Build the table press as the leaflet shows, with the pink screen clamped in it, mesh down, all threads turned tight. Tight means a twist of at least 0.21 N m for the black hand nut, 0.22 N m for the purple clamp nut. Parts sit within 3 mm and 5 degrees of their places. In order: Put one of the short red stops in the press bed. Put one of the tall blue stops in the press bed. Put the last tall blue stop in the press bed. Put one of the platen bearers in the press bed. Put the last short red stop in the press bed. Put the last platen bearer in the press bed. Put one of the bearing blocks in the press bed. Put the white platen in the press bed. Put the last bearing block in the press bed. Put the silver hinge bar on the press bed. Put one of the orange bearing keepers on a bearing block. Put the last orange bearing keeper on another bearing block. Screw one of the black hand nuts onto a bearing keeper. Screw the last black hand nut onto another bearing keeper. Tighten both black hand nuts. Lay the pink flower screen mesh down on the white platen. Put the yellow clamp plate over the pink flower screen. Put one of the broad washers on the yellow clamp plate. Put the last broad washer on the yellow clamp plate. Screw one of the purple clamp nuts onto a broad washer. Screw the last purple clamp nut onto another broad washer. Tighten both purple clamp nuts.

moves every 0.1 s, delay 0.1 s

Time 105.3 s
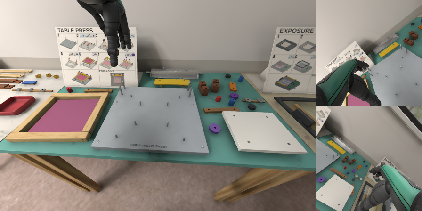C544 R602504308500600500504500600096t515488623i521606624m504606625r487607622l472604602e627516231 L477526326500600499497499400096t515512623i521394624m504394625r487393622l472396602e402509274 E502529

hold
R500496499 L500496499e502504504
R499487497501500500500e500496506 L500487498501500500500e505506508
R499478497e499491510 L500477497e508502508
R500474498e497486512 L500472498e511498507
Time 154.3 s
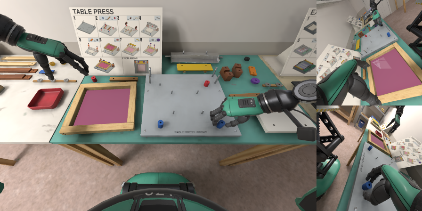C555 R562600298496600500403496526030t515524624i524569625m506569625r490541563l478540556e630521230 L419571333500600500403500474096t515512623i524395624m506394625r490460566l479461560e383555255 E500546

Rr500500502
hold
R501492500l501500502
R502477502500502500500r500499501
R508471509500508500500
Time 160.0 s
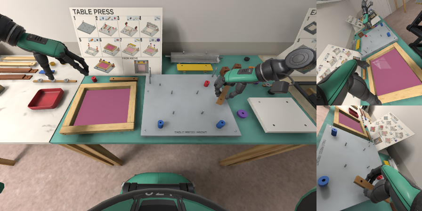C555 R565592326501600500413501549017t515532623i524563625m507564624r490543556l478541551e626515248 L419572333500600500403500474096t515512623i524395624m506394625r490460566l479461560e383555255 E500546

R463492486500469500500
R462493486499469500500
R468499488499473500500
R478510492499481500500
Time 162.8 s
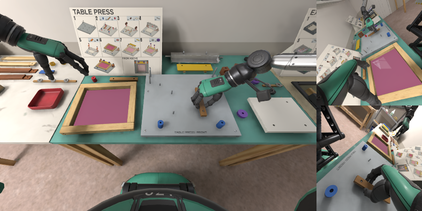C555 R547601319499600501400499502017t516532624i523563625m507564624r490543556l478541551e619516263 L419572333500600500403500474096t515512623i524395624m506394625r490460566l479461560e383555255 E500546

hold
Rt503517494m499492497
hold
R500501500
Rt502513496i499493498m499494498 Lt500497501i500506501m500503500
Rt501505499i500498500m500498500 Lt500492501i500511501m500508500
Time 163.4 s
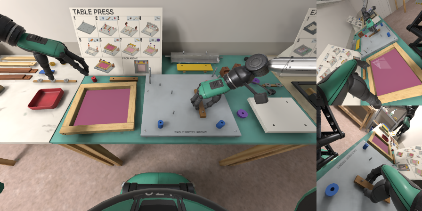C555 R547602319499600501400499502017t516532624i523563625m506564624r490543556l478541551e619516264 L419572333500600500403500474096t515512623i524396625m506394625r490460566l479461560e383555255 E500546

Rt500499500i500501500m500501500 Lt500488501i500514501m500512500
Rt500499500i500501500 Lt500489500i500512500m500512500
Rt500498500i500502500m500502500 Lt500489500i500511500m500512500
Rt500498500i500502500m500502500 Lt500488500i500511500m500512500
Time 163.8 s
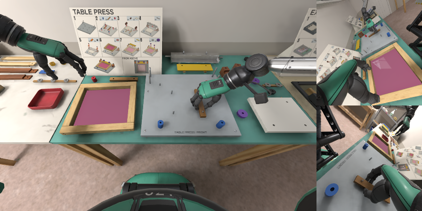C555 R547602319499600501400499502020t516530624i524565625m506566625r490543556l478541551e619516264 L419572333500600500403500474072t515498624i524413626m506409625r490460566l479461560e383555255 E500546

Rt500497500i500503500m500503500 Lt500486500i500511500m500512500
Rt500497500m500501500 Lt500488500i500511500m500512500
Rt500497500 Lt500490500i500505500m500510500
Lt500497500i500504500m500505500
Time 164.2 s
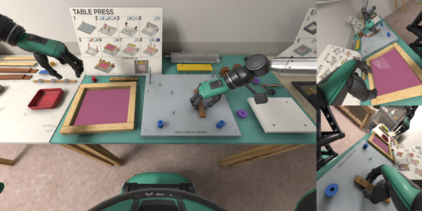C555 R547602319499600501400499502024t516529623i524567625m507568625r490543556l478541551e619516264 L419572333500600500403500474044t515483624i524425626m506423625r490460566l479461560e383555255 E500546

Rt500497501 Lt500498500m500503500
Li500502500
Lt500492499i499505499m500505499r500500499l500500499
Lt500499500i500501500m500501500r501500500l501500500
Ri500499500 Lt500499500i500499500r500500501
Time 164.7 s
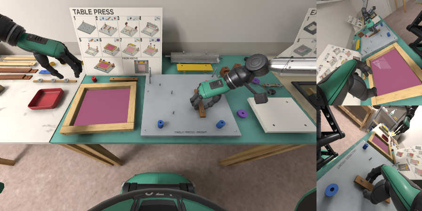C555 R547602319499600501400499502025t516528624i524568625m507568625r490543556l478541551e619516264 L419572333500600500403500474035t515479624i523429625m506428625r490460565l478461559e383555255 E500546

Lr500500501
hold
hold
R501498500 L500501503
R503485501 L498508516500496500500
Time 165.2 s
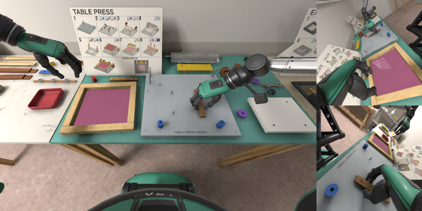C555 R547602319499600501400499502025t516528624i524567625m506568625r490543556l478541551e619516264 L419572333500600500403500474037t515479624i524427625m506427625r490460566l479461560e383555255 E500546

R509469503500501500500r500499502l500499502 L496517532500492500500
R525462510500504500500i500501500r500497503l500500503 L494526547500489500500
R541463516499507500500m500501500r500498506l500499503e511498476 L493531556500488500500
R551466519499509500500r500499504l501498505e510500477 L494533557500487500500
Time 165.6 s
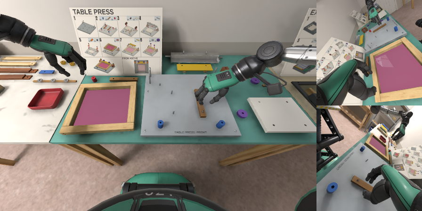C555 R555590322499600501400499506027t516526624i524568625m507568625r490541558l478541553e623515256 L417580348501600499407500463037t515479624i524427625m506427625r490460566l479461560e391558266 E500546

R554467520499510499500t499499500i500501500r500500503 L495533552501488501500
R552469519499509499500r500500502l501499504 L496532534501492501500
R548472518500508499500r500500502 L498529516501496501500
R538477514500507499500r500500502 L498518505
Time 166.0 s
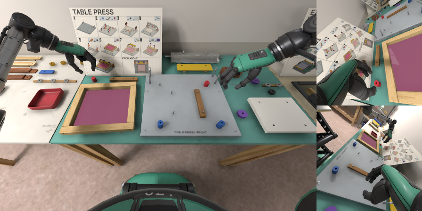C555 R576577330499600500402499519028t515525624i524569625m507569625r490541563l479539558e625515249 L415593365501600498413500451037t515479624i524427625m506427625r490460566l479461560e400559275 E500546

R527483510500505499500r500500502l500500501
R515491506r500500502
hold
L500500500
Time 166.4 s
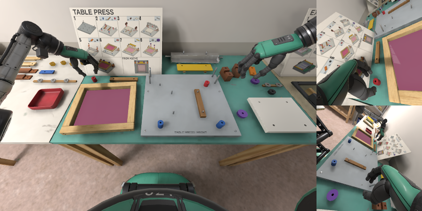C555 R586571334500600500403500525029t515525624i524569625m507569625r490541565l479539559e625515249 L415596366500600499413500450037t515479624i524427625m506427625r490460566l479461560e400560276 E500546

hold
hold
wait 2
L500509500
L500519500
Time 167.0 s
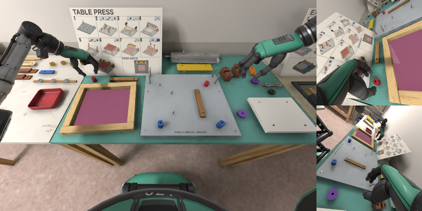C555 R586571334500600500403500524029t515525624i524569625m507569625r490541565l479539559e625515249 L415597366500600499413500450037t515479624i524427625m506427625r490460566l479461560e400560275 E500546

L501524499
L501521499
L501513500
hold
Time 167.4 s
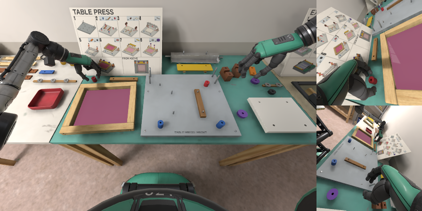C555 R586571334500600500403500524029t515525624i524569625m507569625r490541565l479539559e625515249 L415606365500600499413499450037t515479624i524427625m506427625r490460566l479461560e401563275 E500546

hold
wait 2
Lt500497500i500503500m501503500
Lt500492500i500509500m501508500
Lt500488500i500512500m500512500
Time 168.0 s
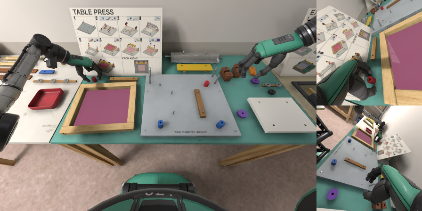C555 R586571334500600500403500524029t515525624i524569625m507569625r490541565l479539559e625515249 L415606366500600499413500450035t515478624i524428625m506429625r490460566l479461560e401563275 E500546

Lt500489500i500511500m500511500
Lt500496500i500506500m500505500
Lt500501500i500502500
Lt501489496i499506497m499505497r500500498l500500499
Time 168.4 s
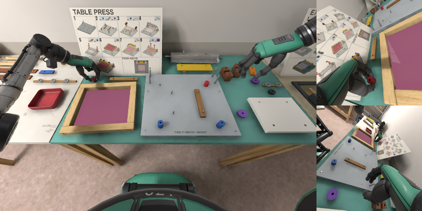C555 R586571334500600500403500524029t515525624i524569625m507569625r490541565l479539559e625515249 L415606366500600499413500450016t515470625i524438626m507439626r490460566l479461560e401563275 E500546

Lt503477492i498511496m499510495r500500497l500500497
Lt503474489i498513495m499511494
Lt503474490i497514495m500511495r500500497
Lr500500497l501500498
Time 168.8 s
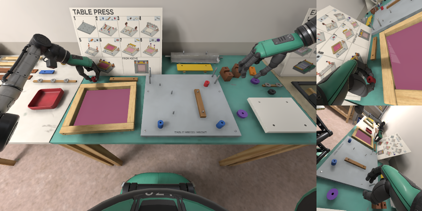C555 R586571334500600500403500524029t515525624i524569625m507569625r490541565l479539559e625515249 L415606366500600499413499450011t516466623i524439625m506440624r490460563l479461557e401563275 E500546

Lt502477490m500512494l501500498
Lt502477491r500500497l501499498
Lt502479492i498514495m499511495r500500497l500500498
Lt501480492i498513495l500500498
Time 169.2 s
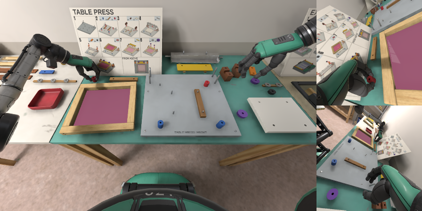C555 R586571334500600500403500524029t515525624i524569625m507569625r490541565l479539559e625515249 L415606366500600499413499450012t516466623i524439625m506440625r490460560l479460555e401563275 E500546

Lt501481492m500510495r500499497l500500498
Lt501482493i498512495l500499498
Li498511496m500509496
L500497499t501481493r499499499l500499499
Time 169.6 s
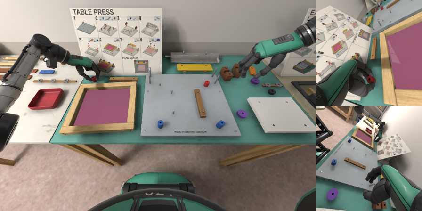C555 R586571334500600500403500524029t515525624i524569625m507569625r490541565l479539559e625515249 L415606366500600499413499450012t516467623i524440625m506441624r490459557l479460552e401563275 E500546

L500485499
L500470500
L502459500t501480493i497512496r500498499l500499499
L508456498500501501500
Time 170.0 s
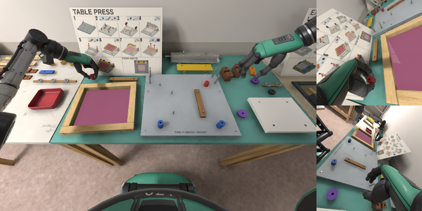C555 R586571334500600500403500524029t515525624i524569625m507569625r490541565l479539559e625515249 L415598366500600499413500450011t515467623i524440625m505441624r490459557l478459552e400560275 E500546

L523463495500502501500
L540472493500503500500e501498502
L554486492499505499500e505504503
L561495491500506499500e510508505
